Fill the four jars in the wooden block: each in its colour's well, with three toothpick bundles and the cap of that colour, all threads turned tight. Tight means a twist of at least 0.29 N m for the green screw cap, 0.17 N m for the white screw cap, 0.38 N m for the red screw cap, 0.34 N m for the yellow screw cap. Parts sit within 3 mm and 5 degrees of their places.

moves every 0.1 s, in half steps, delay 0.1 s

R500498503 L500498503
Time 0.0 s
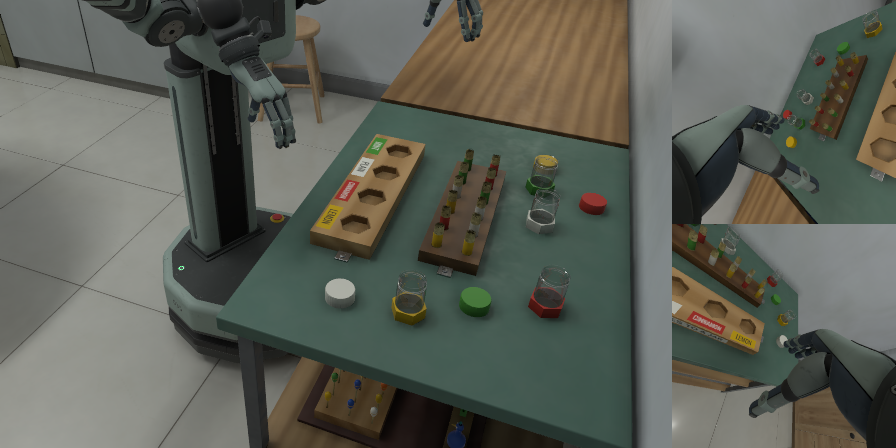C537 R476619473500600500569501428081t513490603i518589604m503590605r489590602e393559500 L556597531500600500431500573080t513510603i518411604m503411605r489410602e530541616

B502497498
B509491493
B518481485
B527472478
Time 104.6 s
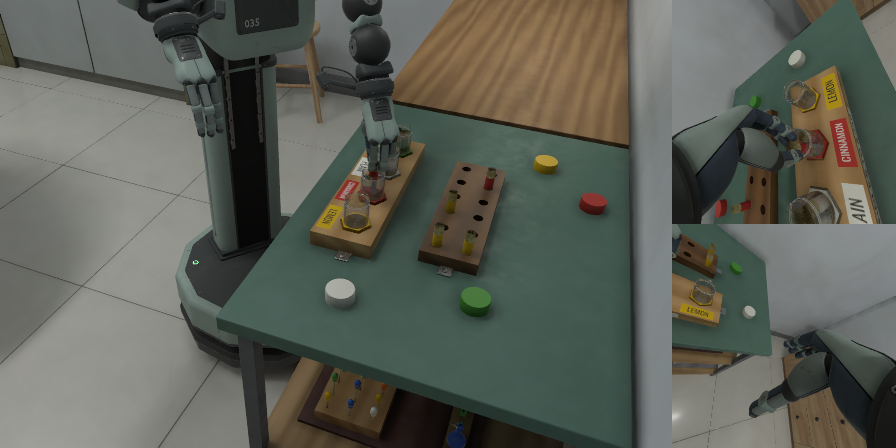C537 R452608462500600501548501412081t513490603i518589604m503590605r489590602e380548510 L521640481503599513476488596014t513476605i520451606m506447606r491465551e532549554

L501490502t500507500i500489500m500492500r500501502
L502478503t500508500i500489500m500492500r500501503
L506468505t500504500r500501503
L529472509497498500500r500500502
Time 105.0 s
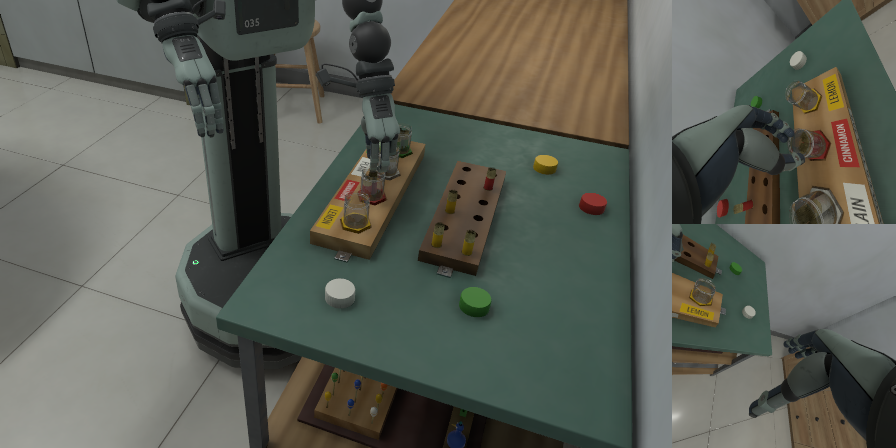C537 R452608462500600501548501412081t513490603i518589604m503590605r489590602e380548510 L521637481503599513476488596030t513483605i520440606m506439606r491466553e532547555

L558484512r500500502
L592500517496496501500
L614508520494496502500e572514534
L621512523491496502500e577520537
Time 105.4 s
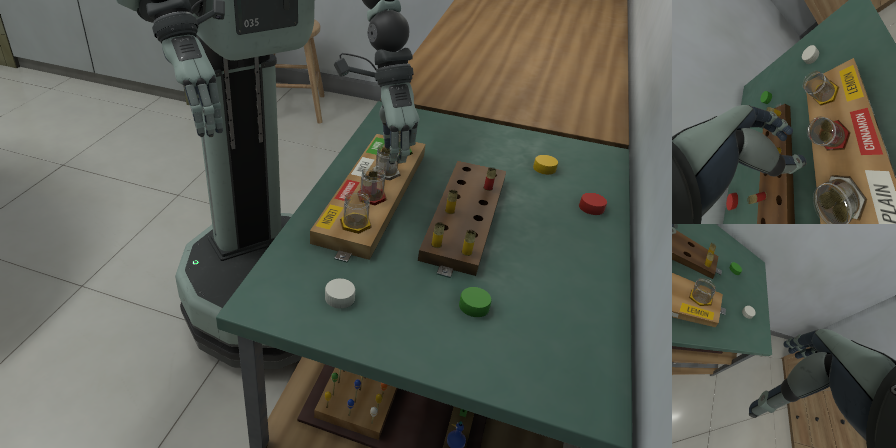C537 R452608462500600501548501412081t513490603i518589604m503590605r489590602e380548510 L535635483502599510474491596032t513483605i520438606m506438606r491466555e543547561

L621514523491496502500
L619514524493496500500
L618512522493496500500
L611512520494494502500
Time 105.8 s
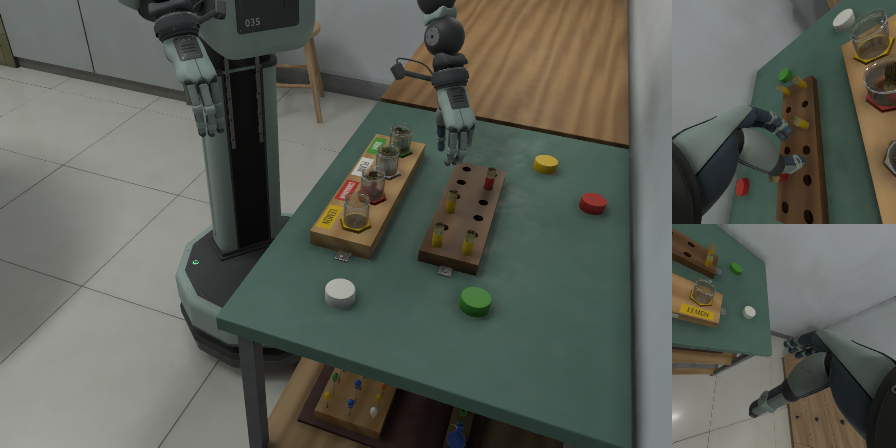C537 R452608462500600501548501412081t513490603i518589604m503590605r489590602e379548510 L564639487501600504471496596032t513483605i520438606m506438606r491466556e556552570

L597516518494496502500
L564522513496498501500
L530526507
L508518504
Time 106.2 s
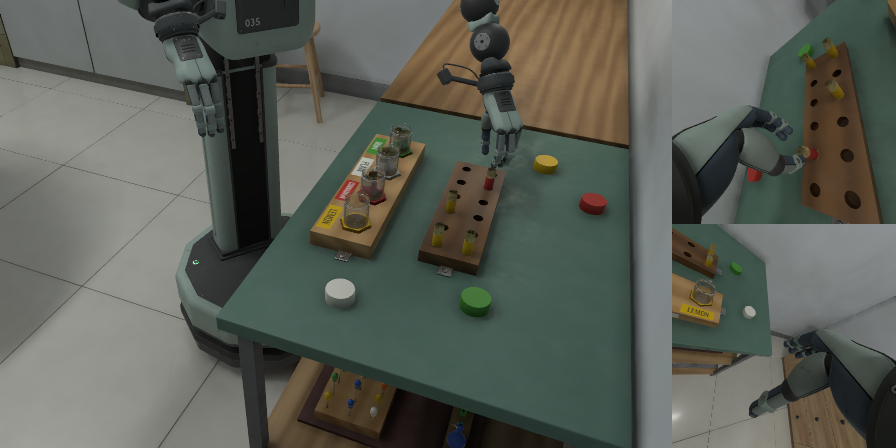C537 R453608462500600500548501412081t513490603i518589604m503590605r489590602e379548510 L578643490500600502470498595032t513483605i520438606m506438606r491466556e562557573

hold
L498500501
hold
L498500501t500496500i500503500m499503500
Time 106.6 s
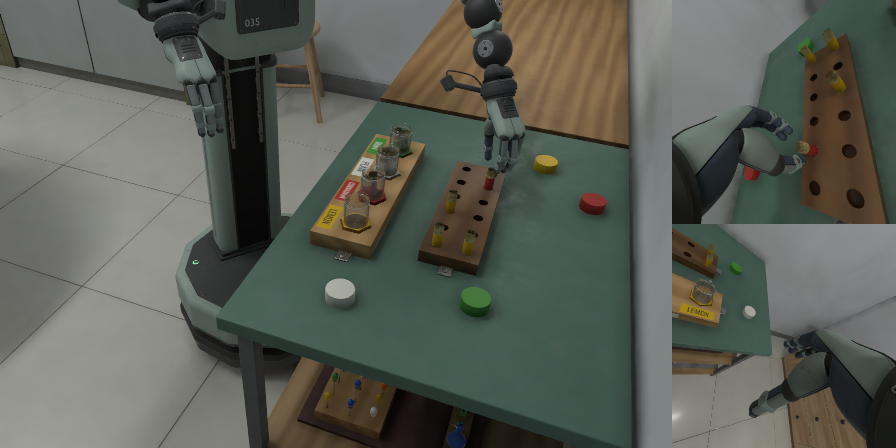C537 R452608462500600501548501412081t513490603i518589604m503590605r489590602e379548510 L579645490500600501469499595032t513483605i520439606m506438606r491466556e562558572

L497504502t500493500i500506500m499506500
L497512502500498500500t500493500i500506500
L497514502t500494500i500506500m500506500
L498514501t500494500i500506500m500506500
